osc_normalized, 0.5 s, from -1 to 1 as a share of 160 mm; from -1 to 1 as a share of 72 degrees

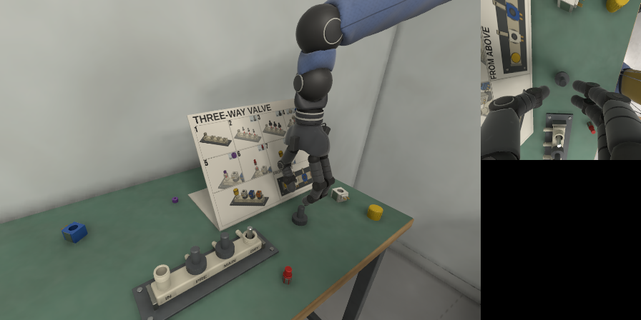R 646 -335 96, -5 1 -100, -98 18 5, 40, tips 0 -32 177, 15 30 178, -15 30 178. Base. Camera 412 152 439, 60 -66 -45, -73 -68 2

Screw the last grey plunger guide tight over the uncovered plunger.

[-0.003, -0.027, -0.091, 0.005, 0.000, 0.014, 0.48, 0.000, 0.000, 0.000, 0.000, 0.000, 0.000, 0.000, 0.000, 0.000, 0.000, 0.000, 0.000]
